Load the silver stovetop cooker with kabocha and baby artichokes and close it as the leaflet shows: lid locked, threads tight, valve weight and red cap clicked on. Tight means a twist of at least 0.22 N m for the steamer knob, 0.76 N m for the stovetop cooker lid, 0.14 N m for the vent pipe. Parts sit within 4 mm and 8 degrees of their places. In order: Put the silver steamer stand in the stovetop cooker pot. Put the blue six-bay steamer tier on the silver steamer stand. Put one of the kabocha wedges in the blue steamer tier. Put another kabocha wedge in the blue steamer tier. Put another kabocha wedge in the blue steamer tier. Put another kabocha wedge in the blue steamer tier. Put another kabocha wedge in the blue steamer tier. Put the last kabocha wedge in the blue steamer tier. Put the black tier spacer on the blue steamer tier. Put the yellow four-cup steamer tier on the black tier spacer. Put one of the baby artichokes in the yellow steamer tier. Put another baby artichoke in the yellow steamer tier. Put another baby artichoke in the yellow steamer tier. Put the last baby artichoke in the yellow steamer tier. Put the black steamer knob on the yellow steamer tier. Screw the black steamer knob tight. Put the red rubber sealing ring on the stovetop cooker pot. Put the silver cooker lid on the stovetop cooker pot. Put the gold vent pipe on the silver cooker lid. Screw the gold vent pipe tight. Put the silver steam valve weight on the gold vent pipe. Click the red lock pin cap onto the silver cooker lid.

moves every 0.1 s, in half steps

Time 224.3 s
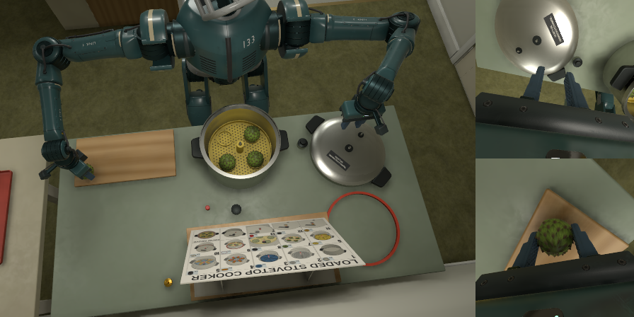C570 R366788338500600499421500562054e360714411 L592736361499600500401499486034e627701425

R500476500
R504448501
R518418504500498500500
R537398509500492500500
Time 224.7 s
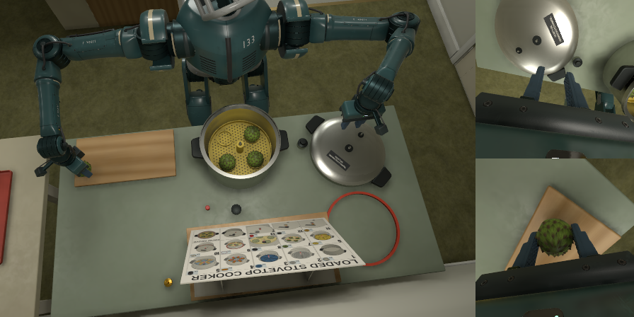C570 R367778339500600499421501561054e360714413 L592736361499600500401499486034e627701425

R569398515500480500500
R596408521500470500500
R616420526502458500500
R625430529502450498500
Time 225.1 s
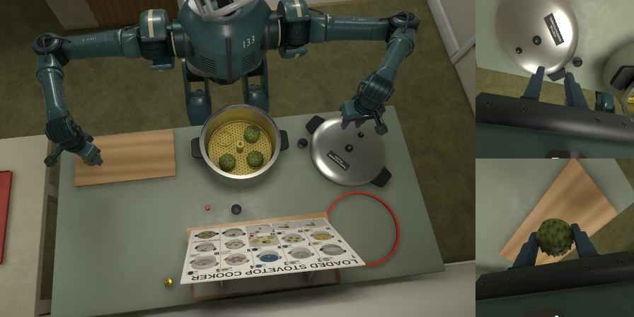C570 R386758343500600499410500544054e360713413 L592736361499600500401499486034e627700425

R629442530502446498500
R633448530500444498500
R635452530500444500500e519456434
R637456533502446500500e527440421
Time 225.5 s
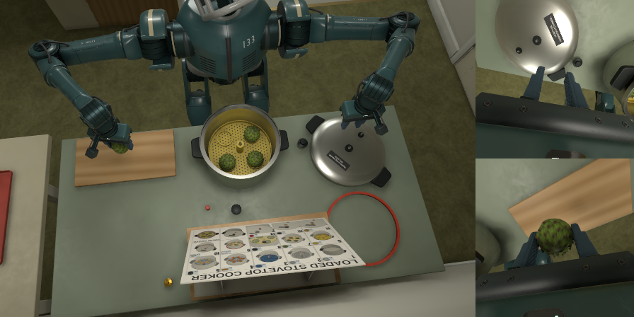C570 R413747349500600499400500505054e362707402 L592736361499600500401499486034e627700425

R637460531502446498500e538430414
R639466533502444498500e553428408
R639468533500444498500e571424405
R641472533500446498500e586426405
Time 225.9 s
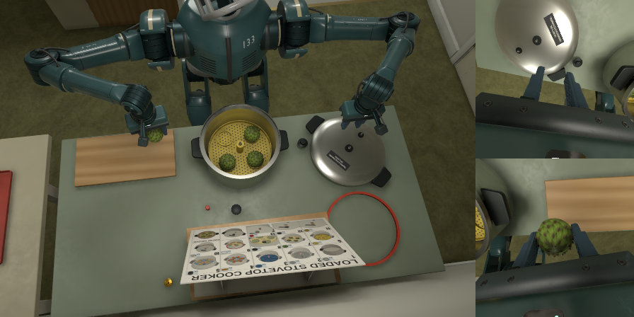C570 R442739355500600499406499466054e372692383 L592736361499600500401499486034e627700425

R643478533502446498500e602430405
R643484531502446498500e617438411
R643494531500450498500e630450419
R641506533500456498500e637464430
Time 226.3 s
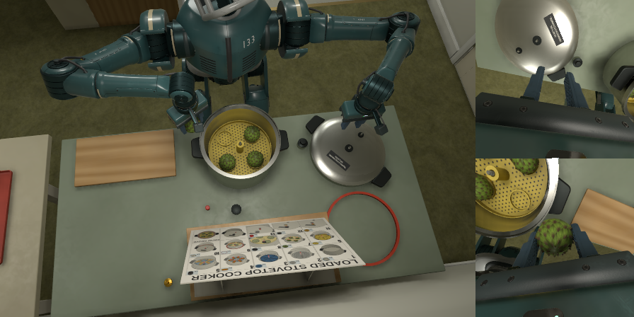C570 R471735362500600499425499434054e396678364 L592736361499600500401499486034e627700425

R621528528500470498500e625482444
R596548523500482498500
R557568514
R525580505502496498500
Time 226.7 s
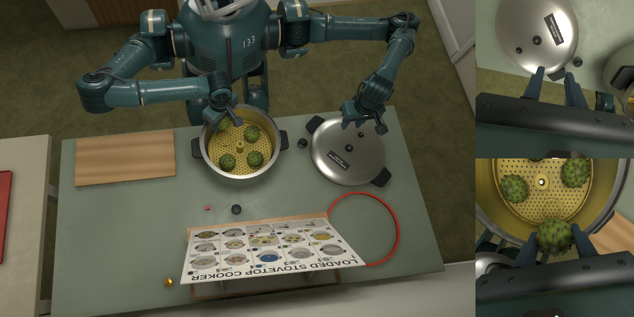C570 R491744366500600499436499423054e418677354 L592736361499600500401499486034e627700425

R508570501
R502548500500500498500
R500522500
R500508500
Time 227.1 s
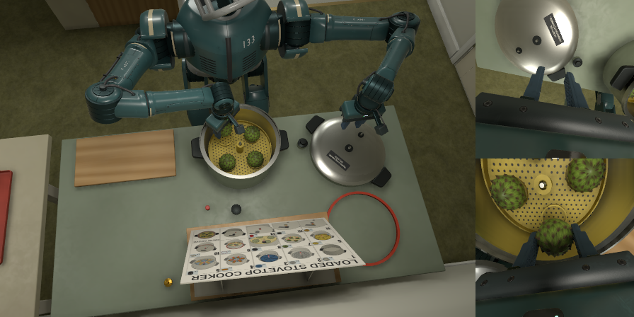C570 R492755366501600499437500423054e420683351 L592736361499600500401499486034e627700425

hold
hold
R502516502
R502536502
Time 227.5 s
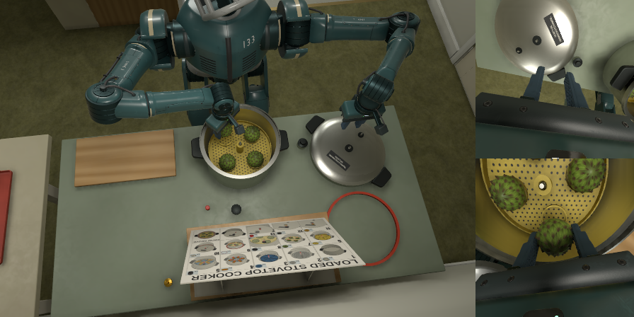C570 R492756366501600500437500423054e421683351 L592736361499600500401499486034e627700425

R502554500
R502560500e518524488
R500552500
R500538500
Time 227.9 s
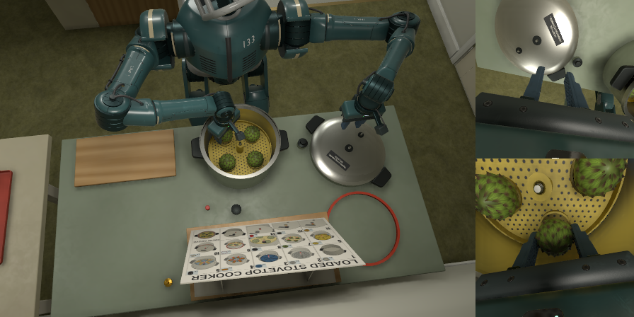C570 R492768366501600500436500423054e424688348 L592736361499600500401499486034e627700425

R500522500
R500512500
hold
R500502500500500500514
